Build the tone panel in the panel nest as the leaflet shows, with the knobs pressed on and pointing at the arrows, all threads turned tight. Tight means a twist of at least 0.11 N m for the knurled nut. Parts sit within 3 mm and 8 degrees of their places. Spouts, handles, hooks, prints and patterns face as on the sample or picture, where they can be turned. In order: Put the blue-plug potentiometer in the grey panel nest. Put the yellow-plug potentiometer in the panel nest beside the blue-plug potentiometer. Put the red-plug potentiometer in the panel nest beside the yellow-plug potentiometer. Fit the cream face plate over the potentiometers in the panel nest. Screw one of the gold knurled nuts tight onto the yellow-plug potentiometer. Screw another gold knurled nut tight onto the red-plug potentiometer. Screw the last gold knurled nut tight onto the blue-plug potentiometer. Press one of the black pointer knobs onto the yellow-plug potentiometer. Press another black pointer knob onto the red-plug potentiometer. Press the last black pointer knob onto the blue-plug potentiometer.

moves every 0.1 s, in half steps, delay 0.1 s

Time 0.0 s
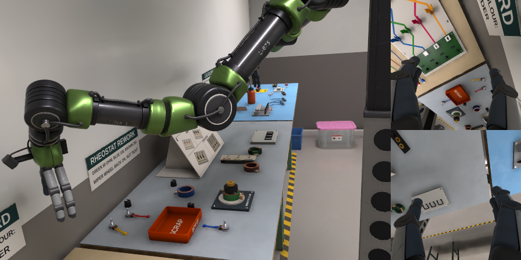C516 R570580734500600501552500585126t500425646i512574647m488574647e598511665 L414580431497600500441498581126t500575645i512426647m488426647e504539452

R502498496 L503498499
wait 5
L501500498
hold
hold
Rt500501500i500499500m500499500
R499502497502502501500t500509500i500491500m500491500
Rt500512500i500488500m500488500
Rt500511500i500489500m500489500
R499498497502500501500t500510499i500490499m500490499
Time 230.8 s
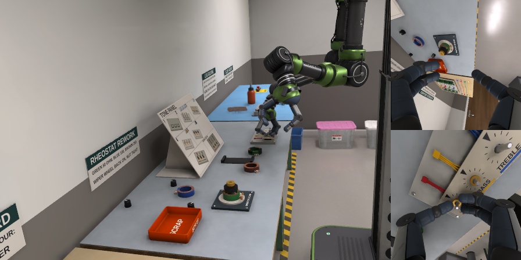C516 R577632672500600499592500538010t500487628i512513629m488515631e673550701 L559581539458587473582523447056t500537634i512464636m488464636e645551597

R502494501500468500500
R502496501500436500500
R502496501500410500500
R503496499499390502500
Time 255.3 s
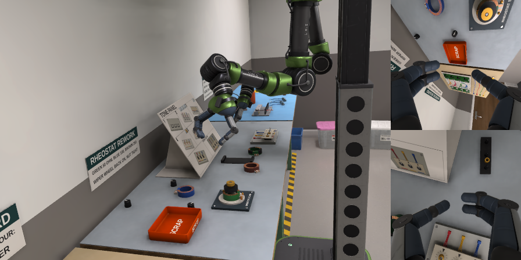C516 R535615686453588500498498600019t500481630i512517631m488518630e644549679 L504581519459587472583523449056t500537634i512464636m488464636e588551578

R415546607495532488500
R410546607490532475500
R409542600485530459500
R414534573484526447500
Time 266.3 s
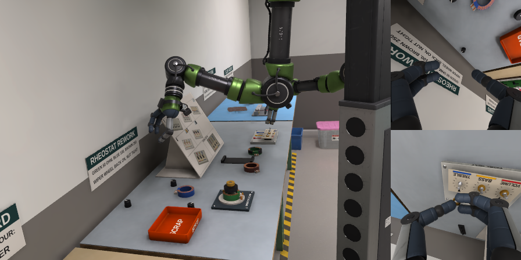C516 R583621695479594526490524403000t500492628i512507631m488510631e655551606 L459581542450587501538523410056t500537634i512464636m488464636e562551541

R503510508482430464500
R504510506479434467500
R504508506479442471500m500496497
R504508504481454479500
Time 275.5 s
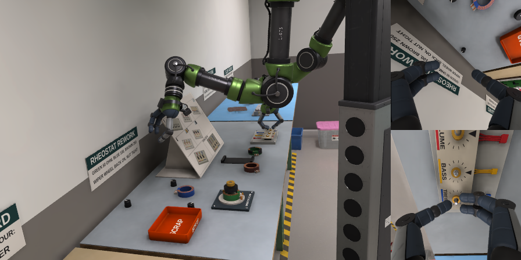C516 R585630695499600500401499511012t500485629i512514631m488514630e623540639 L459581542450587501538523410056t500537634i512464636m488464636e562551541

R503498499501352498500
R503500499501354498500
R503500499500354500500
R502500501500354500500
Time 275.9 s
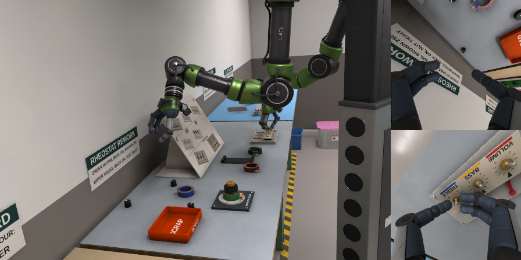C516 R585630695500600500427500431012t500485629i512514631m488514630e632546627 L459581542450587501538523410056t500537634i512464636m488464636e562551541

R503502499502354501500
R500504500502364501500
R500504500501380503500
R499504502501396503500
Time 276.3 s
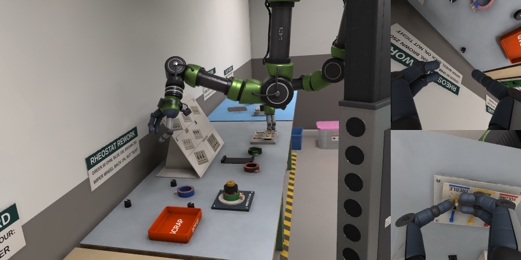C516 R585630695502600499504499400012t500485629i512514631m488514630e643550618 L459581542450587501538523410056t500537634i512464636m488464636e562551541

R502504501501424503500
R502502501501456503500
hold
hold
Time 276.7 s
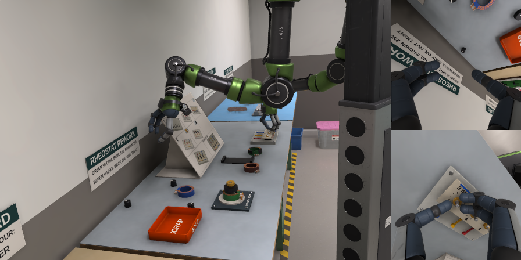C516 R585631695501600500551500414012t500485629i512514631m488514630e646550616 L459581542450587501538523410056t500537634i512464636m488464636e562551541

R503498499
Rt500501500i500498500m500498500
Rt500505500i500495500m500495500
Ri500495500
Rt500505500i500495500m500495500
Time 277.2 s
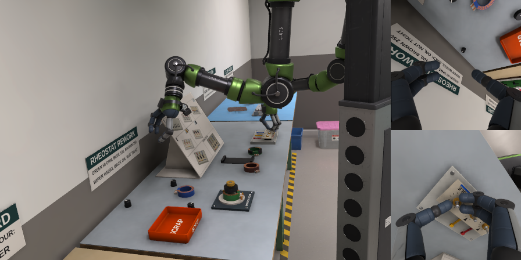C516 R585631695500600500553500415009t500486629i512513631m488512631e646550616 L459581542450587501538523410056t500537634i512464636m488464636e562551541

Rt500499500i500495500m500499500
Ri500495500
Rt500502499i500500499m500497498
Rt500505498i500500499m500496498
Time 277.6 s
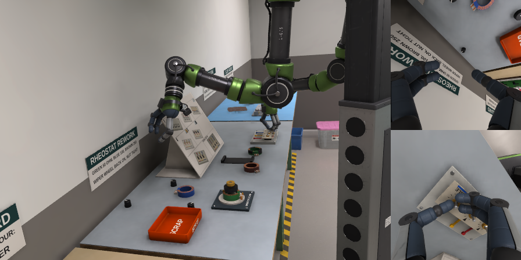C516 R585631695500600500553500415004t500488629i512507631m488511631e646550616 L459581542450587501538523410056t500537634i512464636m488464636e562551541

Ri500500499
hold
Rt500504498i500499499m500495497
Ri500498499m500494497
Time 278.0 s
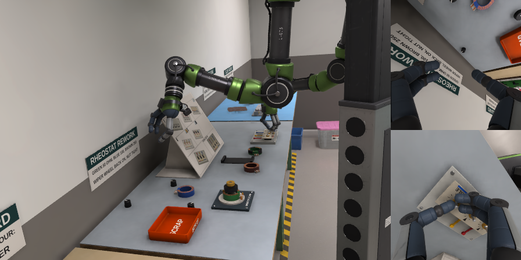C516 R585631695500600500553500415001t500490628i512506630m488511632e646550616 L459581542450587501538523410056t500537634i512464636m488464636e562551541

Rt500505498
R503502499500524500500
R504500497500556500500
R504502497500586500500
R503502499502608501500
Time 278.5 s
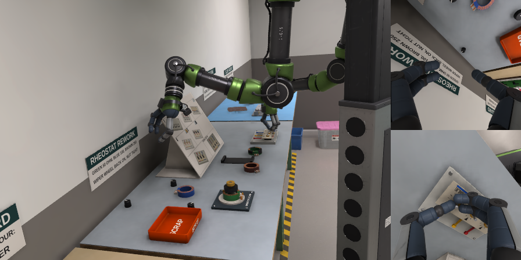C516 R585631695500600500543499410000t500491629i512505629m488511632e646550616 L459581542450587501538523410056t500537634i512464636m488464636e562551541

R503502499503624499500
R503502499503638499500
R503502499503644499500
R504502502503648499500
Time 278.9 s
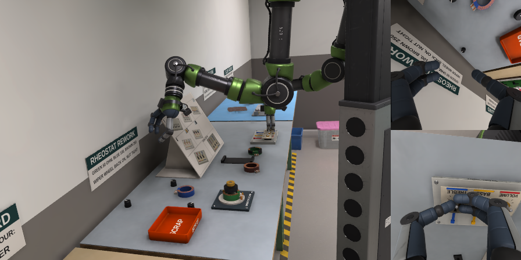C516 R585631695500600499477499403000t500491628i512505629m488512632e640549620 L459581542450587501538523410056t500537634i512464636m488464636e562551541

R504500502501648498500m500492496
R504500500501650498500
R504500500498650499500
R504500500498650499500
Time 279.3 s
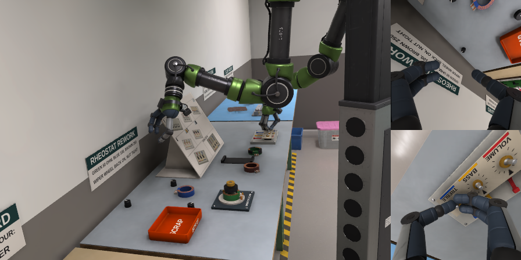C516 R585631694499600501411499455000t500492628i512505629m488512632e629544631 L459581542450587501538523410056t500537634i512464636m488464636e562551541

R504500500498648499500
R504500500498648499500
R504500500498648499500
R504500500498650499500
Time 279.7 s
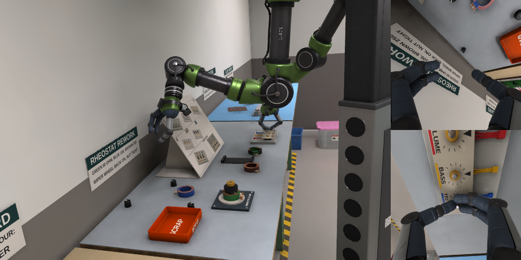C516 R585631694499600501408499539000t500492628i512505629m488512632e621538643 L459581542450587501538523410056t500537634i512464636m488464636e562551541

R504500500498650499500
R504500500499650502500
R504500500499648502500
R504500500499648502500
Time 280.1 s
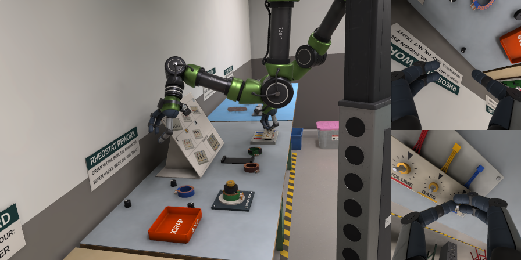C516 R585631694501600501470499595000t500492628i512505629m488512632e625537648 L459581542450587501538523410056t500537634i512464636m488464636e562551541

R504500500499648502500
R502500501499650502500
R502500501501650503500
R502500501501650503500i500499500
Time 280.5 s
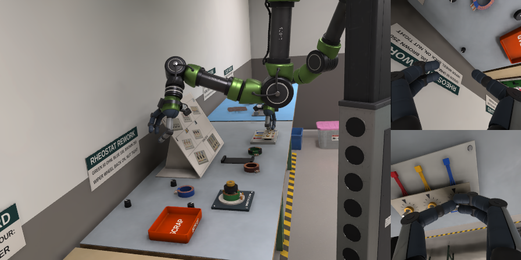C516 R585631694501600501553499585000t500492628i512504629m488509631e634543640 L459581542450587501538523410056t500537634i512464636m488464636e562551541

R504500502501650503500
R504500502501648503500t500504498m500496498
R504502502501646503500
R504502502503634504500m500499500
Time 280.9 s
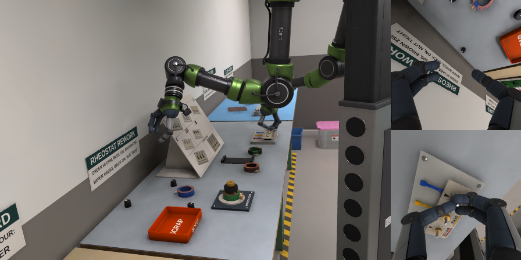C516 R584631694502600500599498514000t500492628i512504629m488505628e643548626 L459581542450587501538523410056t500537634i512464636m488464636e562551541

R505502503504622502500
R506502501504608502500
R504502500504580502500t500504499
R503502499503546504500
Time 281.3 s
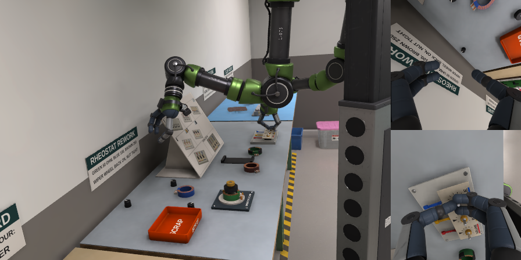C516 R584631695501600500582499443000t500493627i512503629m488504628e646550618 L459581542450587501538523410056t500537634i512464636m488464636e562551541

Ri500499500
Rm500499500
hold
Rt500503499
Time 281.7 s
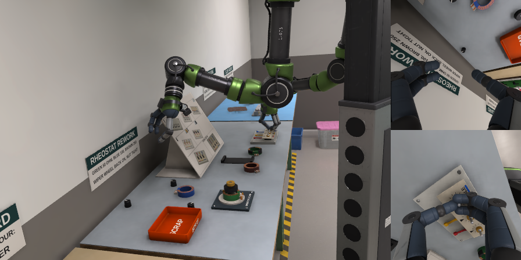C516 R584631695500600501570501428000t500494627i512503629m488504629e647550616 L459581542450587501538523410056t500537634i512464636m488464636e562551541

R505498498t500502499i500501500m500501500
R506494496t500497501i500505501m500505501
R506492496t500492502i500510502m500509502
R504492497t500491502i500510502m500509502
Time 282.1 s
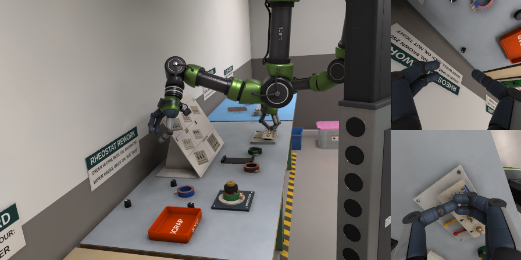C516 R584631695500600501570501428000t500494628i512505629m488505629e647550616 L459581542450587501538523410056t500537634i512464636m488464636e562551541

R502492501t500492501i500507501m500506501
Rt500496500
Rt500499500
hold
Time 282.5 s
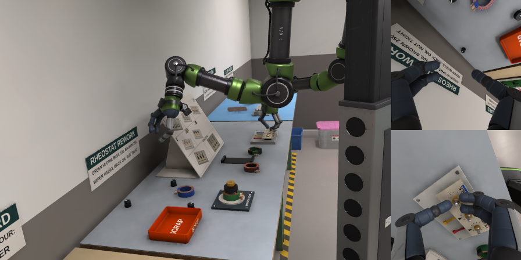C516 R585630695500600501570501428013t500484630i512514631m488514631e647550615 L459581542450587501538523410056t500537634i512464636m488464636e562551541

Rt500501500
hold
R501500498500476500500
R501500498499444497500
R501502498499416497500
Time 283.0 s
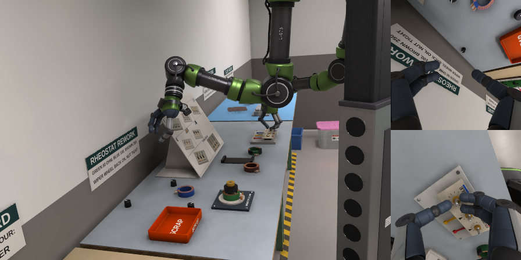C516 R585630695500600500571500430012t500485629i512514631m488514631e647550616 L459581542450587501538523410056t500537634i512464636m488464636e562551541

R500500500500394500500
R499500497499376502500
R500496500499364502500
R500496500499356502500
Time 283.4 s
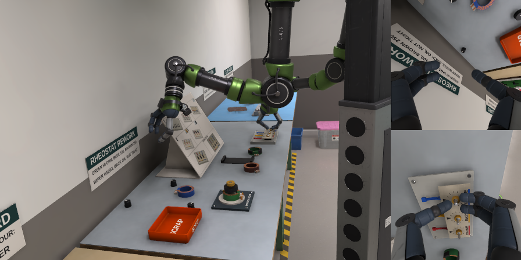C516 R585630694501600500598499479012t500485629i512514631m488514631e645550620 L459581542450587501538523410056t500537634i512464636m488464636e562551541

R500496500499354502500
R501498498499352502500
R502498496498352499500
R504498497498352499500
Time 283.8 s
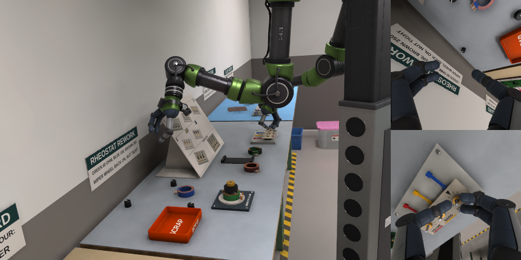C516 R585630695500600501580499560012t500485629i512514631m488514631e639546633 L459581542450587501538523410056t500537634i512464636m488464636e562551541

R504498497499352497500
R504498497499354497500
R504498497499354497500
R503498499499354497500
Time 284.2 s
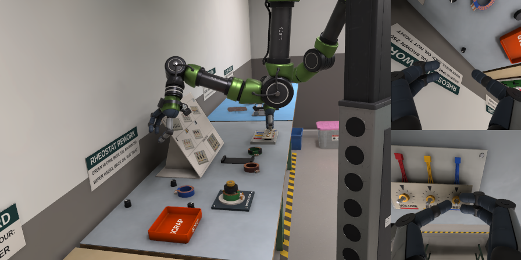C516 R585630694500600501506499600012t500485629i512514631m488514631e629540645 L459581542450587501538523410056t500537634i512464636m488464636e562551541

R503498499499352497500
R503498499499352497500
R503498499499352497500
R503498499499354497500
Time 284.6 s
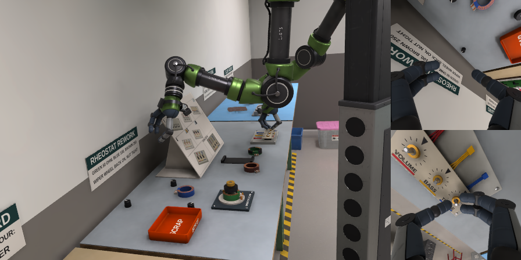C516 R585630695500600501428499569012t500485629i512514631m488514631e622536646 L459581542450587501538523410056t500537634i512464636m488464636e562551541

R503498499501354498500
R503500499501354498500
R503500499501352498500
R503500499501352498500
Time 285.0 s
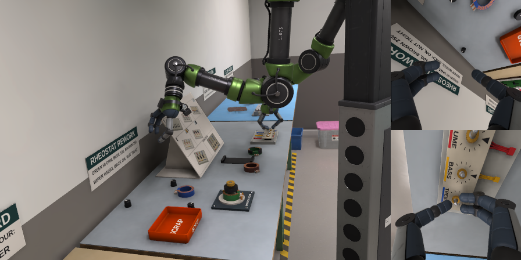C516 R585630695499600500401499490012t500485629i512514631m488514631e625541636 L459581542450587501538523410056t500537634i512464636m488464636e562551541

R503500499501352498500
R503500499500354500500
R503500499500354500500
R503502499502354501500
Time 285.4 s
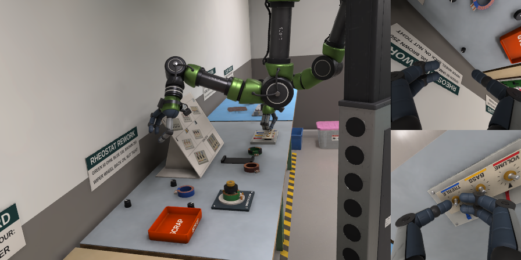C516 R585630695501600499444500417012t500485629i512514631m488514631e635547625 L459581542450587501538523410056t500537634i512464636m488464636e562551541

R502504501502364501500
R500504500501378503500
R500506500501394503500
R501502503503424504500
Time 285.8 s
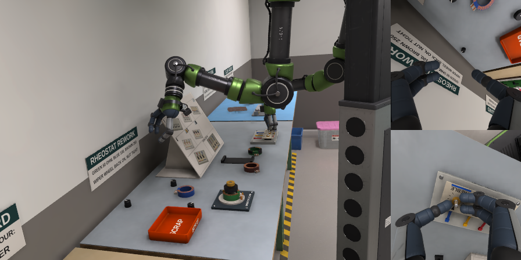C516 R585631695502600499522499402012t500485629i512514631m488514631e644550617 L459581542450587501538523410056t500537634i512464636m488464636e562551541

R501500503
hold
hold
hold
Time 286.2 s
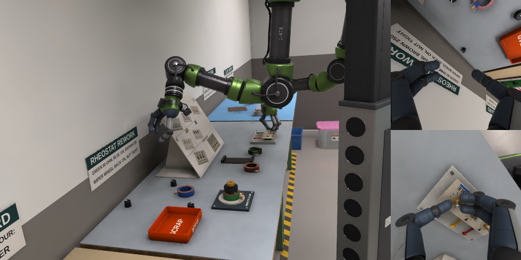C516 R585631695500600501553501415012t500485629i512514631m488514631e646550616 L459581542450587501538523410056t500537634i512464636m488464636e562551541

Rt500502500i500497500m500498500
Rt500505500i500495500m500495500
Ri500495500
Rt500505500i500495500m500495500
Rt500505500i500495500m500495500
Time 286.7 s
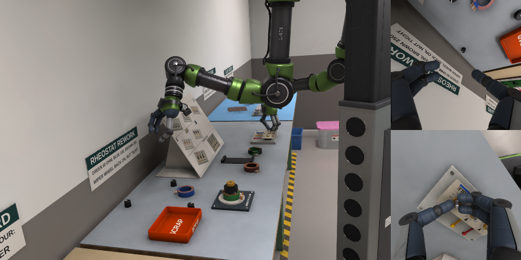C516 R585631695500600501552501415004t500489629i512510631m488510631e647550616 L459581542450587501538523410056t500537634i512464636m488464636e562551541

Rt500501499i500499499m500499499
Rt500502498i500497498m500498498
hold
Rt500503498i500496498m500496498
